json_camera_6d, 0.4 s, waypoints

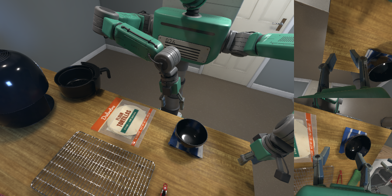R 112 32 651, 19 78 60, 89 13 -44, 70. L 373 232 545, -7 66 75, -99 2 -11, 41. Base. Camera 634, 6 -72 -69
{"right": {"position": [0.112, 0.032, 0.651], "rotation": [0.416, -0.617, 0.668, 0.890, 0.126, -0.437], "gripper": 0.070}, "left": {"position": [0.373, 0.232, 0.545], "rotation": [0.090, 0.752, -0.653, -0.993, 0.022, -0.112], "gripper": 0.041}, "base": [0.000, 0.000, 0.000]}

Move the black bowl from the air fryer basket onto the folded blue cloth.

{"done": true}
